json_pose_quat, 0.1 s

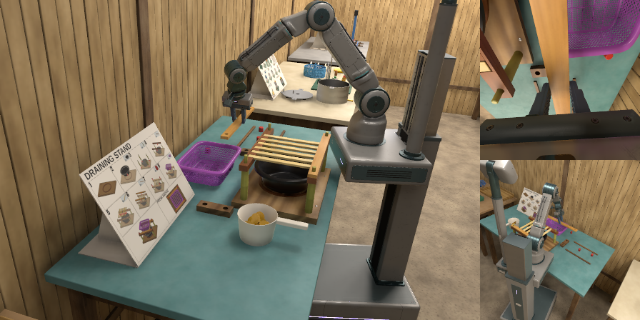R 566 -38 204, -9 -33 -94, 96 -27 0, 29. Base. Camera 552 1534 771, 0 -90 -43, -100 -2 4
{"arm": {"position": [0.566, -0.038, 0.204], "rotation": [0.106, 0.784, 0.596, -0.137], "gripper": 0.029}, "base": [0.000, 0.000, 0.000]}

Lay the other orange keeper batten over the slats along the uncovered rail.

{"arm": {"position": [0.537, 0.023, 0.222], "rotation": [0.106, 0.787, 0.592, -0.138], "gripper": 0.019}}
